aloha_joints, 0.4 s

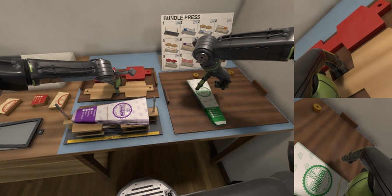R joints 120 49 -130 104 82 -98 141, 454 -373 89, 0 1 -100, -7 -100 -1, 96, tips 15 -12 123, 23 102 125, 6 106 125, -10 41 66, -21 39 59. L joints 100 19 -118 86 61 -51 79, 590 46 22, 1 0 -100, -99 10 -1, 47, tips 15 -10 124, 24 -72 126, 6 -72 125, -10 -40 66, -21 -39 59. Torso joints 308. Base. Head -10 49. Camera 99 -15 494, 64 -12 -76, -18 -98 0
[1.744, 0.329, -2.055, 1.506, 1.068, -0.897, 1.374, 0.49, 0.015, -0.010, 0.124, 0.024, -0.072, 0.126, 0.006, -0.072, 0.125, -0.010, -0.040, 0.066, -0.021, -0.039, 0.059, 2.087, 0.864, -2.274, 1.812, 1.433, -1.716, 2.467, 1.00, 0.015, -0.012, 0.123, 0.023, 0.102, 0.125, 0.006, 0.106, 0.125, -0.010, 0.041, 0.066, -0.021, 0.039, 0.059, 0.308, 0.000, 0.000, 0.000, -0.180, 0.859]

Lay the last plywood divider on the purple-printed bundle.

[1.747, 0.331, -2.054, 1.510, 1.070, -0.900, 1.373, 0.26, 0.018, -0.049, 0.115, 0.022, -0.055, 0.121, 0.005, -0.054, 0.119, -0.010, -0.040, 0.061, -0.020, -0.039, 0.056, 2.086, 0.862, -2.274, 1.807, 1.434, -1.715, 2.465, 1.00, 0.015, -0.012, 0.123, 0.024, 0.106, 0.124, 0.006, 0.106, 0.125, -0.010, 0.041, 0.066, -0.021, 0.039, 0.059, 0.308, 0.000, 0.000, 0.000, -0.179, 0.859]
